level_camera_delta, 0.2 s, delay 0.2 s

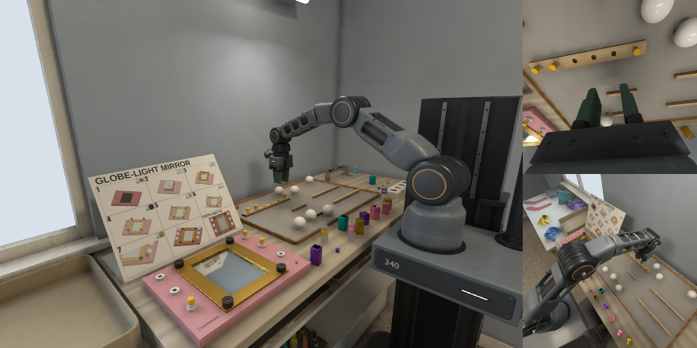R 75 325 1135, -1 100 -1, 72 1 70, 32. Base. Camera 450, -1 25 97, 100 3 0

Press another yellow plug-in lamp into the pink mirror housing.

R521538555501500500500 B500500500
